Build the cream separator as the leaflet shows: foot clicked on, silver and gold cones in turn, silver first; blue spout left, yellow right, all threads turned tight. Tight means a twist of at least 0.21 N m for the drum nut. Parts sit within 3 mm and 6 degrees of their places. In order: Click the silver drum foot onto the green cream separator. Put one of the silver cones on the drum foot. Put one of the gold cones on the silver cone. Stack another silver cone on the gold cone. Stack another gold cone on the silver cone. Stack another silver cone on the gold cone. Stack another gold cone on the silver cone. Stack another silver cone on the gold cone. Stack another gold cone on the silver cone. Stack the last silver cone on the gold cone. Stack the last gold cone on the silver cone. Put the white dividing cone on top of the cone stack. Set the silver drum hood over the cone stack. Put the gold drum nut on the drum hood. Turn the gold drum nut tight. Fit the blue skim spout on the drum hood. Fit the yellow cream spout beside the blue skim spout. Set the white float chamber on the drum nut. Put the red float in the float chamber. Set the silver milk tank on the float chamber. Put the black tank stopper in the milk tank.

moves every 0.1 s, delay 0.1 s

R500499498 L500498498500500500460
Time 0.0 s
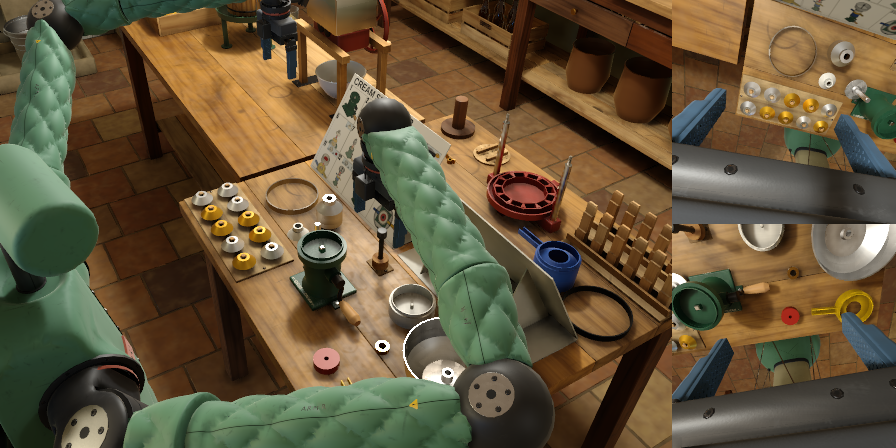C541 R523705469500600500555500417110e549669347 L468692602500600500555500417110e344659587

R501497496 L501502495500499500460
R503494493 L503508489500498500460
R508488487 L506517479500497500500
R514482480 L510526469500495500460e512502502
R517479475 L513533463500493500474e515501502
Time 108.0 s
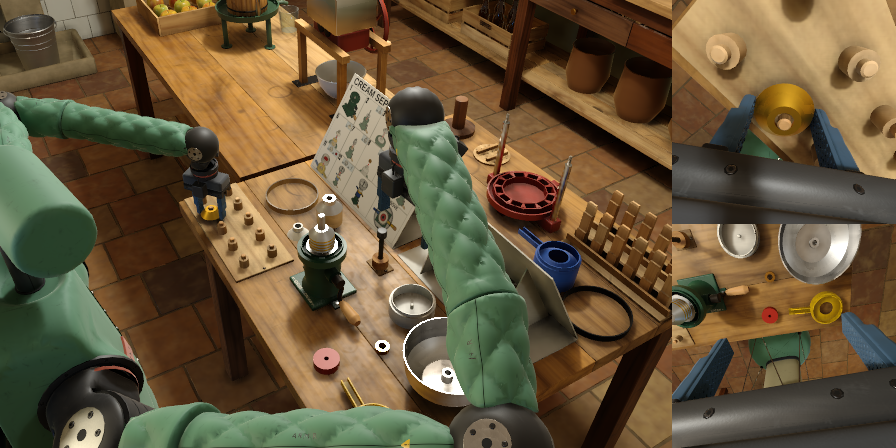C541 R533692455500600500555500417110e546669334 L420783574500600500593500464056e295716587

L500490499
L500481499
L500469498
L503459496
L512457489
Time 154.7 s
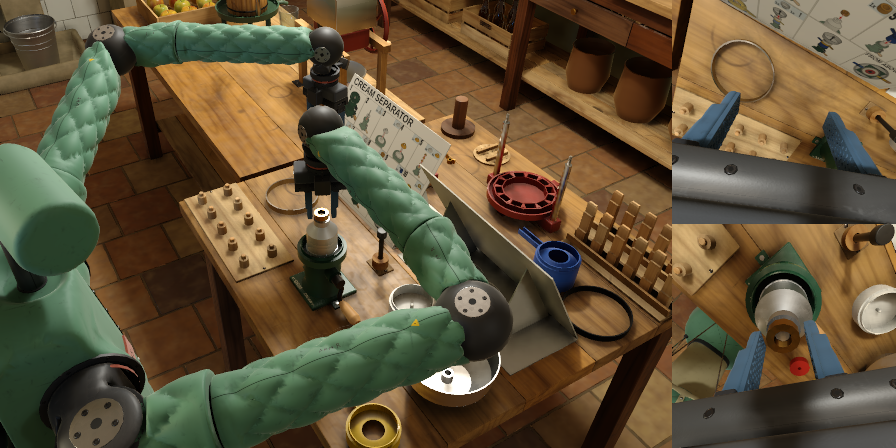C541 R495733511500600500600500509035e551690399 L496727590500600500571500429084e369677595

hold
R500499499501503500500
R500499499500521500500
R500499499500543500500
R500499499500553500500e498489499
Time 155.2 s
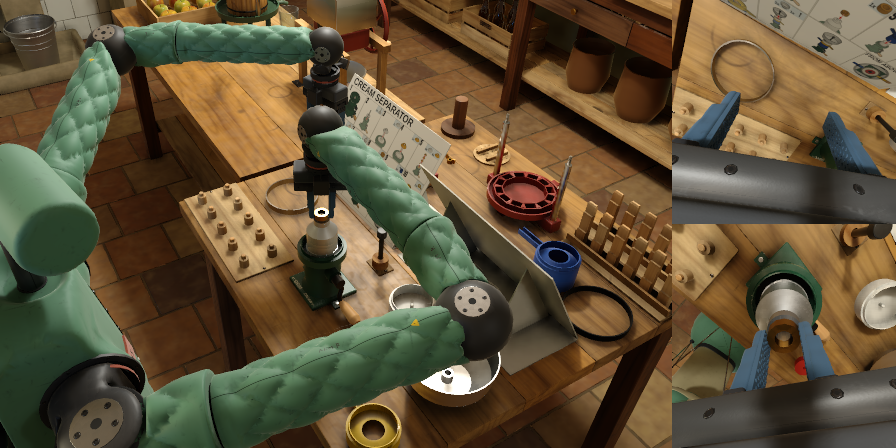C541 R495733511500600500600500495030e551689399 L496727590500600500571500429084e369677595

R500499499500556500500
R500499499500556499500
R500499499500556500500e496486500
R500499499500555500500
R500499499500555499500
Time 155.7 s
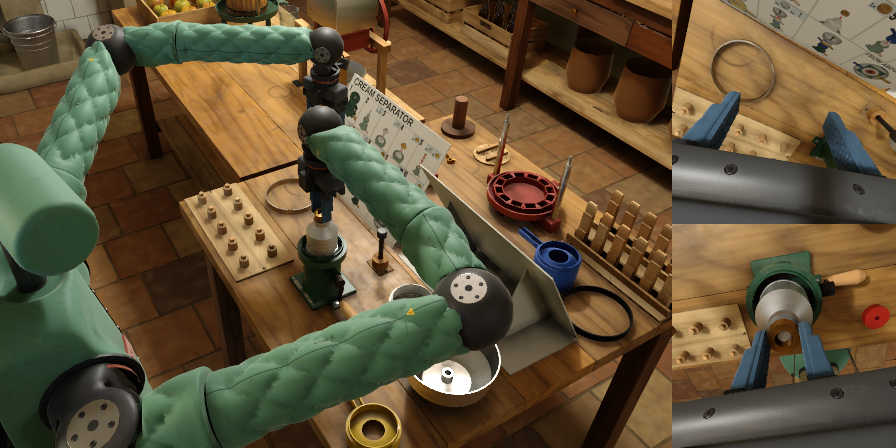C541 R495733512499600500547500412030e550681398 L496728590500600500571500429084e369677595

R501499498500555500500e495487501
R500499498500556500500
R500499498500556499500
R500499498500555500500e493483503
R500499498500556500500
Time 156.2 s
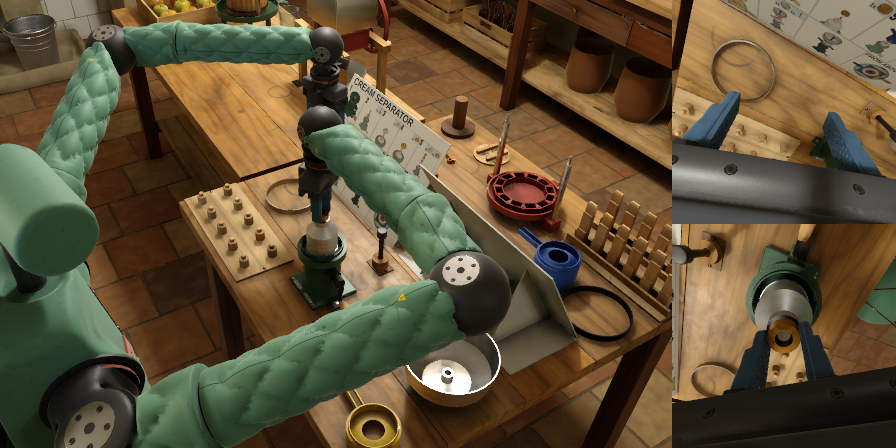C541 R495733512500600500447500415030e547672396 L496727590500600500571500429084e369677595

R500499498499555500500
R500499498499556500500e491482504
R500499498499556500500
R500499498499556500500
R500499498499554500500e488480505
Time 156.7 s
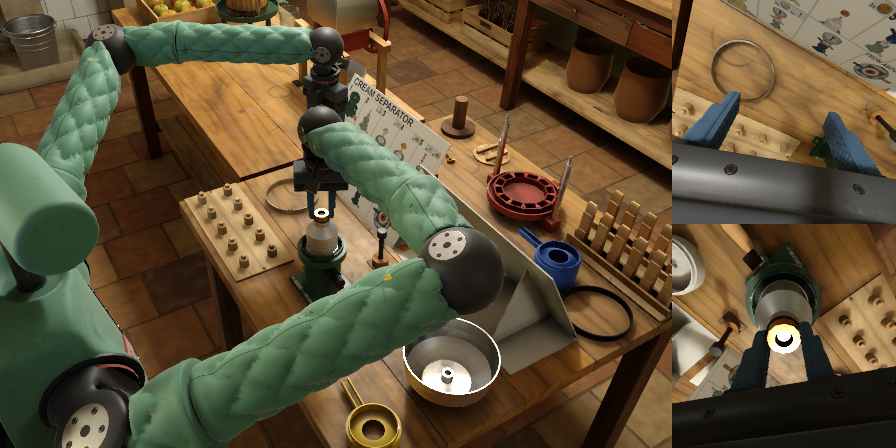C541 R495733512500600500400500506030e542660395 L496727590500600500571500429084e369677595

R500499498500555500500
R500499498500558500500
R500499498499557500500e485478507
R500499498500558500500
R500499498500559500500
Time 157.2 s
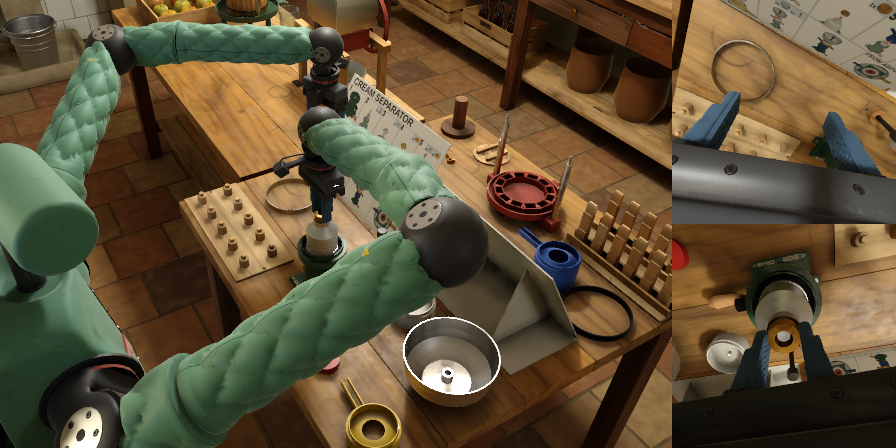C541 R495733512500600500456500590030e534646395 L496727590500600500571500429084e369677595

R500498498499558500500e478475510
R500498499499558500500
R500498499500559500500
R500498499499555500500
R500498499499533500500
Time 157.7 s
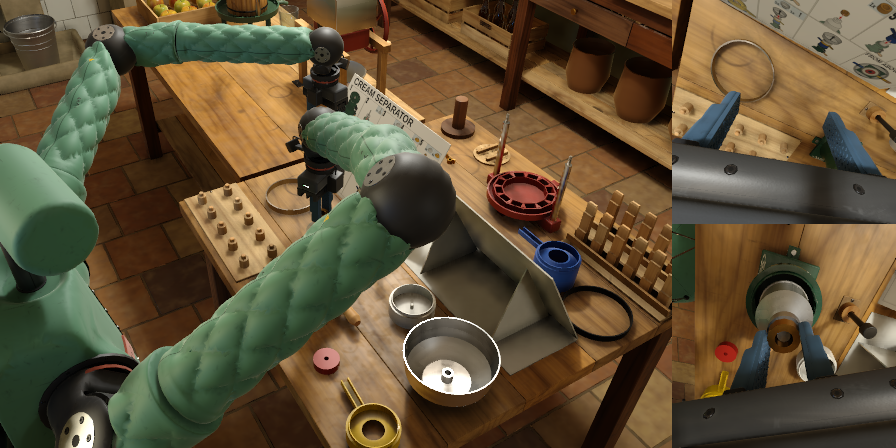C541 R495733512499600501561500579030e521630396 L496727590500600500571500429084e370677595

R500498499500512499500
hold
hold
R500498499500500500510
hold
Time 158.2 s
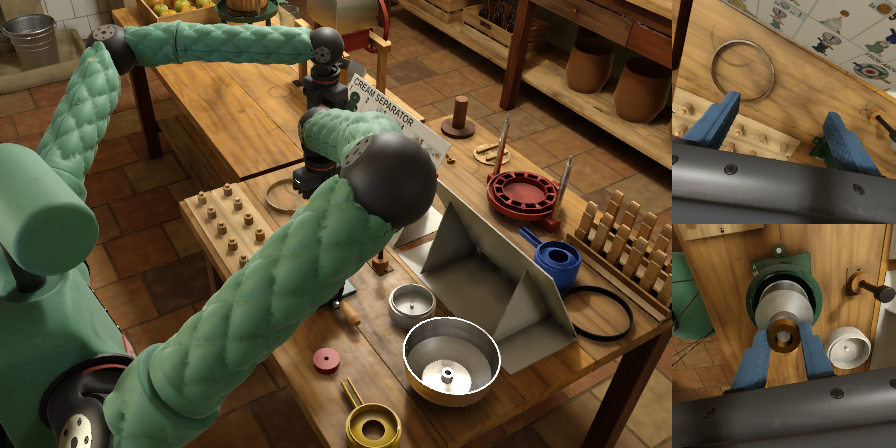C541 R495733511500600500582500557030e517625397 L496727590500600500571500429084e370677595

hold
hold
R499499498500495500500
R499499498500475500500
R500499498500454500500
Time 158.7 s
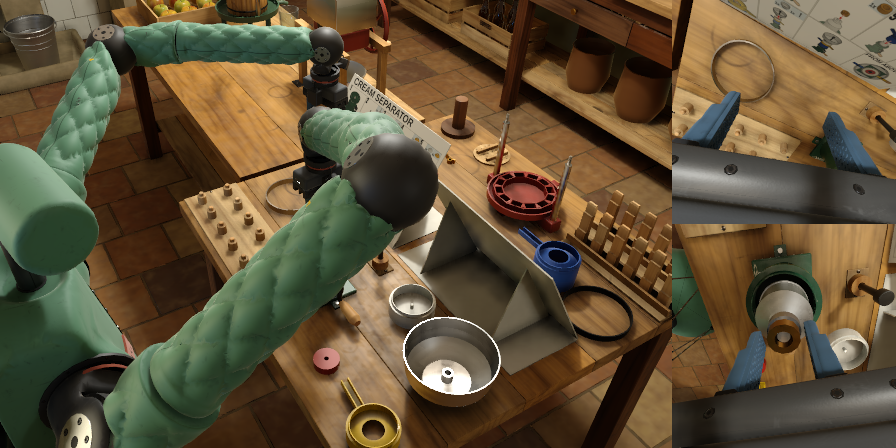C541 R495733512500600500577500563040e517626397 L496727590500600500571500429084e369677595

R500499499500443500500e529534502
R500499499500441500500
R499499499500442500500
R499499499501441500500e523534503
R499498499501442500500
